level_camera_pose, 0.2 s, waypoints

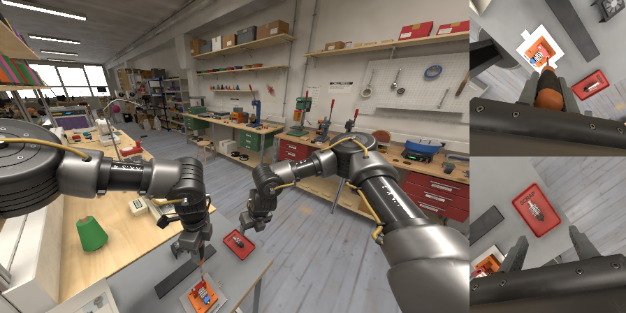R 66 526 461, -11 95 29, 93 0 36, 70. L -110 464 321, 1 100 0, 17 0 99, 31. Base. Camera 673, 0 40 92, 100 0 0
R517632365489595529593500536070 L472616330501600500517500599031 B500500500

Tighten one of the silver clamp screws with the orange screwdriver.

R516632366 L472617330500600499563500578000
